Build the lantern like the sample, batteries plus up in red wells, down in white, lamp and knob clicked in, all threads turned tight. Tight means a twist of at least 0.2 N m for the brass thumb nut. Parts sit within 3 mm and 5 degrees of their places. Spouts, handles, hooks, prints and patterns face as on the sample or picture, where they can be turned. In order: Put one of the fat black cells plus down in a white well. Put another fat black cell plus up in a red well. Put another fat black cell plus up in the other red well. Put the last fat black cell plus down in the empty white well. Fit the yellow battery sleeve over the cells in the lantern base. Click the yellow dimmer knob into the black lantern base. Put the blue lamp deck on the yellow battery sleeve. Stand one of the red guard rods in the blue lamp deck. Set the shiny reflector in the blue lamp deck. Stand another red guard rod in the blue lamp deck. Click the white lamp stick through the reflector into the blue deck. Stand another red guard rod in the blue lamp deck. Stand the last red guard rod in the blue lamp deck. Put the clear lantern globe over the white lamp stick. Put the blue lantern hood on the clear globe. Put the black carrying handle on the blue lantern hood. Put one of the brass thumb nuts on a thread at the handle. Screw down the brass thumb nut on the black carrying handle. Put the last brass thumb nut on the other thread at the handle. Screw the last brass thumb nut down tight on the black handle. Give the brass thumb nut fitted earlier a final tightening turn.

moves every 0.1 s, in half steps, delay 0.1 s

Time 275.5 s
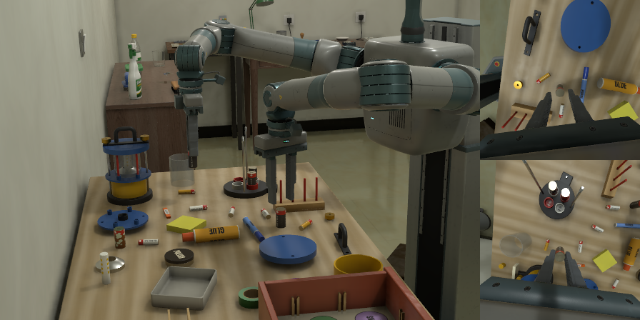C517 R465639715499600500524500403025e483568798 L522656659500600500414499449043e572569593

R637510595501440496500
R621532582501448496500
R596552567501458498500
R563570541501472498500e505536532
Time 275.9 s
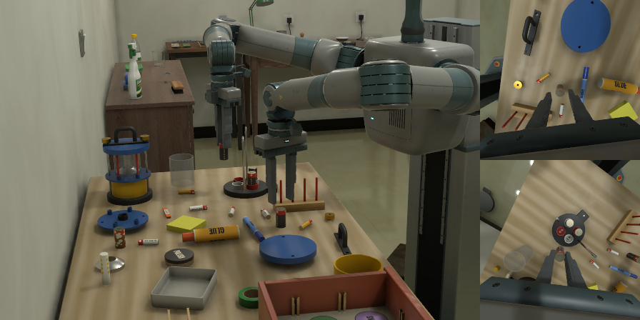C517 R486639729499600499555500416025e487569815 L522656659500600500414499449043e572570593

R536576522e498536510
R518562509
R507544503
R504522500500498500500
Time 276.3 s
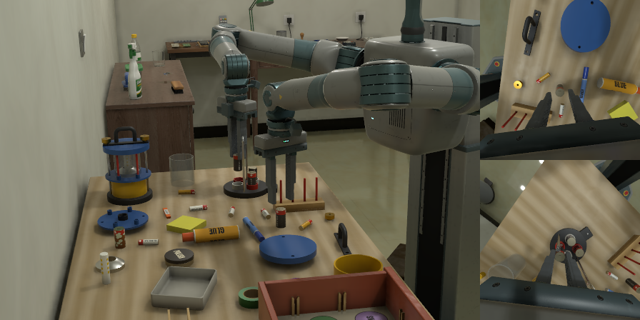C517 R494651735500600500564500423025e487574819 L522656659500600499414499449043e572570593

hold
hold
hold
hold
hold
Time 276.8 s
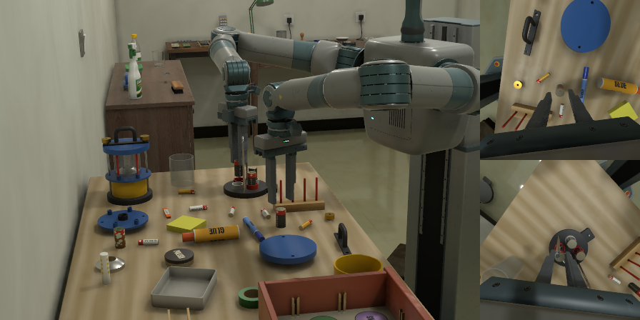C517 R495654735500600500565500424025e487576819 L522656659500600499414499449043e572570594

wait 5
R502500501
R503504503
R503508503
R503510503
R502510501
R502510501
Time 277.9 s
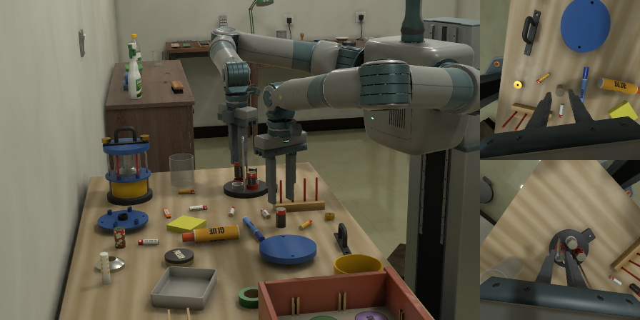C517 R495655735500600500565500424025e487577819 L522656659500600499414499449043e572570594

R503512499
R503512499
R503512499
R503512499
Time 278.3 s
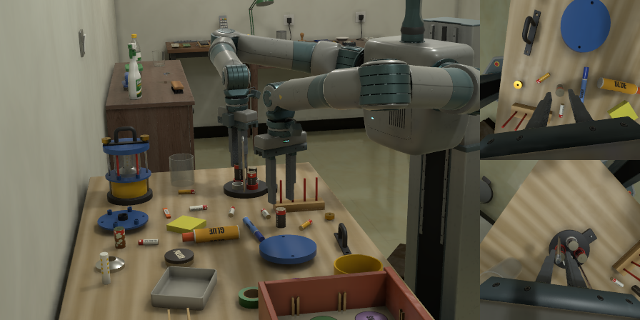C517 R495657735500600500565500424025e487578819 L522656659500600499414499449043e572570594

R503512499
R502512501
R502510501
R502510501
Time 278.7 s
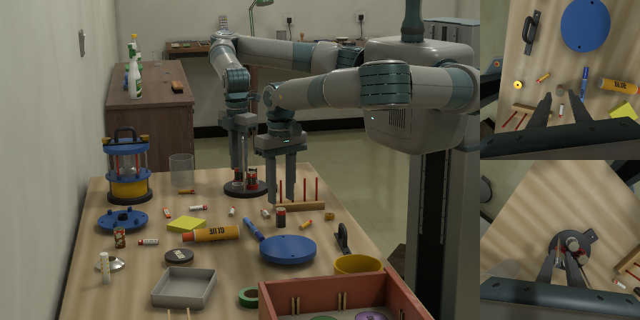C517 R495660735500600500565500424025e487579819 L522656659500600499414499449043e572570594

R503498499
hold
hold
hold
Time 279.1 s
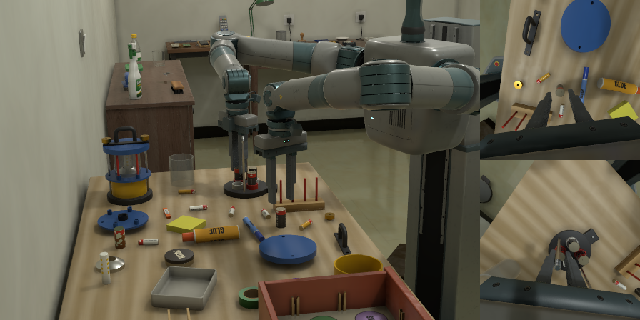C517 R495660735500600500565500424025e487579819 L522656659500600499414499449043e572570594

hold
hold
R503498499500500500510 L503500499
R503498499500500500506 L502510501
L501524503
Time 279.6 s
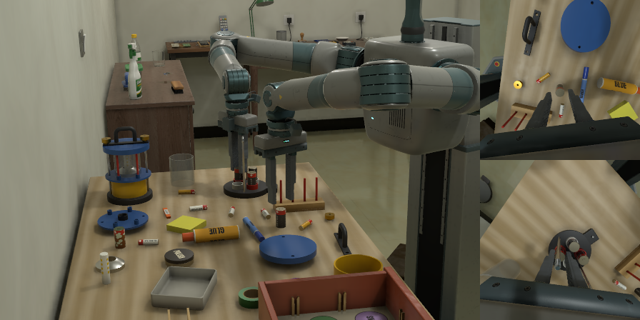C517 R495660735500600500565500424035e487579819 L522656659500600499414499449043e572570594

L501538503
R502498501 L501546503
L502544501
L502538501
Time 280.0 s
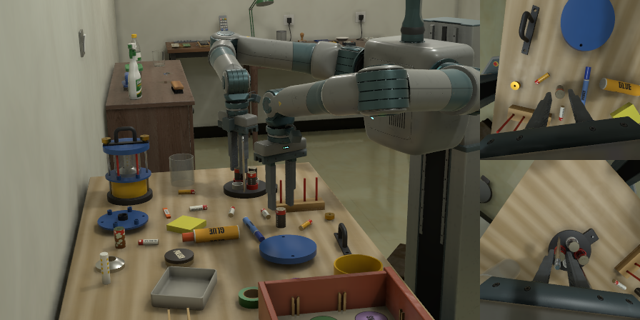C517 R495660735500600500565500424031e487579818 L521661659500600499414499449043e571573594

hold
hold
hold
L502500501500500500460
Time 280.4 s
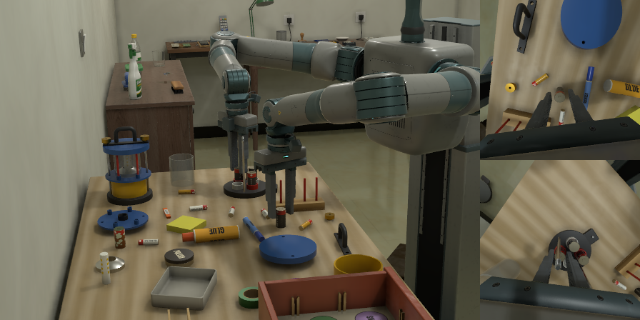C517 R494660735500600500565500424031e487579819 L521666660500600499414499449043e570576594

L503500499500500500460
L503500499500500500460
L503500499500500500490
L503500499500500500490
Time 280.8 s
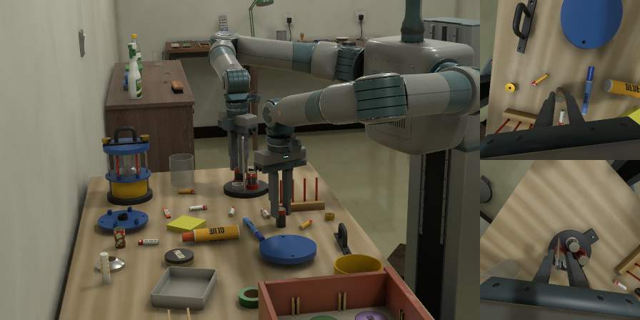C517 R494660735500600500565500424031e487579819 L521666660500600499414499449025e570576594

L503500499500500500490
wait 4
R503486499 L503488499
R503472499 L503472499
R503442499 L502440501
R505414498498502499500 L502410501502498501500e516446498
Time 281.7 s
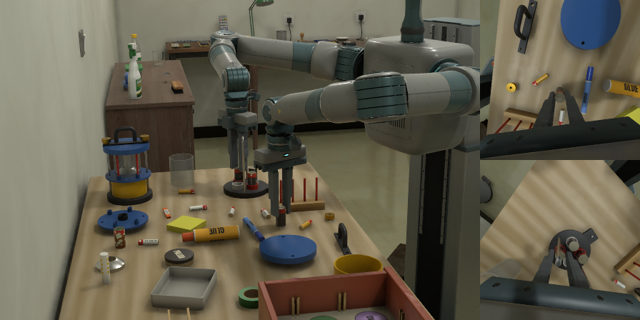C517 R494658735500600500565500424031e487579819 L521664659500600499414500449025e570576594

R505382491494506498500 L501378503507494505500e529434492
R509364482490514494500 L502358505512488507500e542430484
R514356469481524488500 L502352507524480511500e561442470
R520360454473532481503 L499356508535470514500e577460456
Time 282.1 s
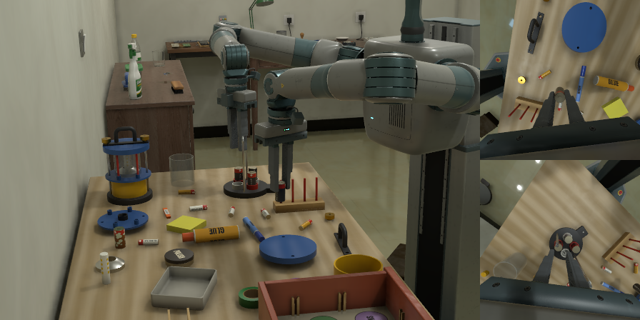C517 R495640734502600496561496421031e489572820 L521645660497600503416500445025e574566592

R523374440466542472500 L496368509547460516500e590486443
R525388430462548466500 L496380511556454517500e597508436
R527402425460552459500 L495390513563452515500e599522437
R527412423461552457503 L495396513566454512500
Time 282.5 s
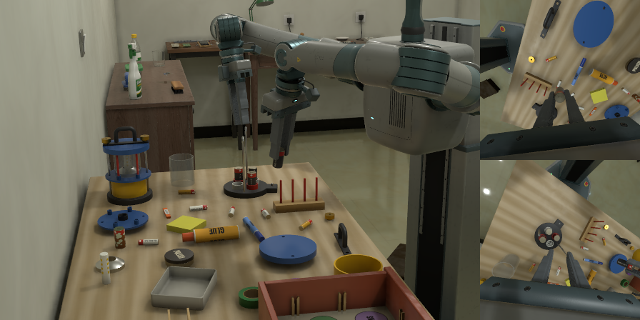C517 R498620724513596476540473412034e491566824 L520624662486595527430509429025e588561584

R527416423461552451500 L495398513567456509500
R527418425464550448500e504514517 L496398511571458506500
R525416424466548444500e503514514 L496396511572460502500
R524414426466544442500e501516509 L496394509573462500500
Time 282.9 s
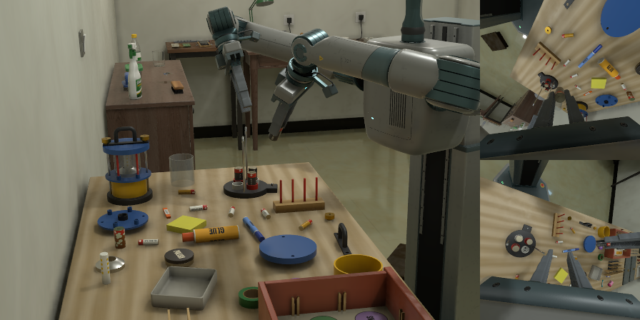C517 R502607712527583451503449414037e493567827 L519608664471579554448535422025e602566575

R524414426468542438500e498520506 L498392510574466496500
R523412428469538437504 L499392508575468494500
R525412430470534433500 L499392508578472491500
R525412430471532431500 L499392504579476489500
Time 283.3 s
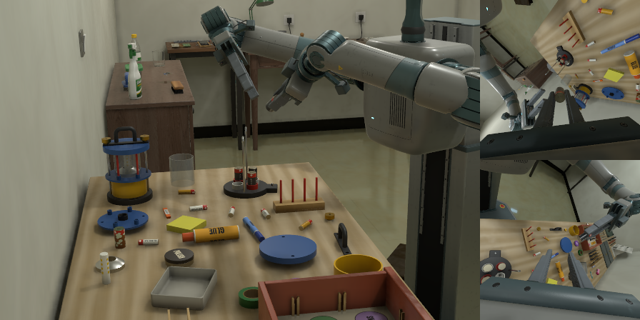C517 R506593700537562431465440428041e493570828 L519591666460553575464566434025e614574570

R522412431473528430500 L499392504578482487500
R522412431474524428500 L499394502575486488500e511576494
R521412433474518428500e481536471 L499404502569490488500e499588497
R520414437476514429503 L502418501559494491500e489594502
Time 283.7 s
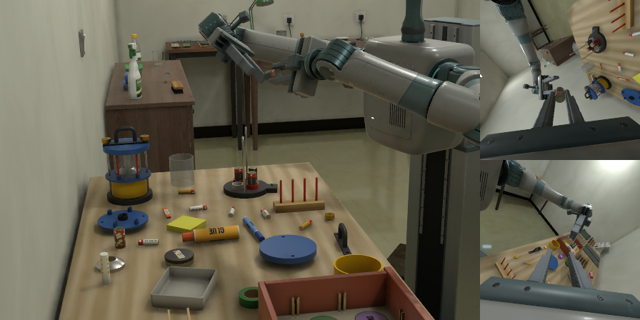C517 R509579688544534417433451444041e491574827 L518574666454521586475590465025e619584568

R517422444478510434500 L502440501545498494500e486582503
R515434454483506444500 L504460501531500497500e488562504
R512452468486504458500 L504478501518500498500e490536505
R508466479489502472500
